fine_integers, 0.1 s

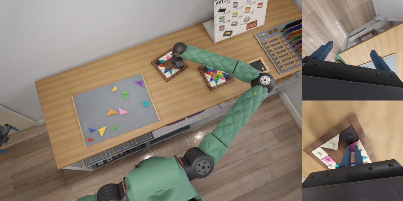R 710 -425 835, -1 0 -100, -100 7 1, 11. L 559 631 1044, 0 0 -100, 74 -67 0, 110. Camera 102 7 2222, 30 -12 -95, -38 -92 -1
70980,-42511,83457,21447,-22902,-59,1065,55854,63132,104432,-28706,-12738,-5,11000

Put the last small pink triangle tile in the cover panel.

70871,-42568,82776,21456,-22902,-48,0,55854,63139,104440,-28715,-12734,-3,11000
